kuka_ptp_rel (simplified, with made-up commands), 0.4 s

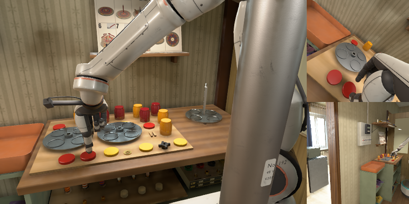R joints -49 5 123 -59 39 71, 467 349 66, 1 -1 -100, 99 10 0, 20, tips 21 38 177, 22 96 178, 9 62 105, -14 57 94, -30 55 84. Torso joints 469. Base. Camera -219 321 443, 90 -28 -32, -30 -96 1

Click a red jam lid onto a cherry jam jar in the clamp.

PTP_REL {A1 0.40, A2 2.47, A3 1.09, A4 -3.24, A5 -3.16, A6 6.30}
GRIP(20.4)
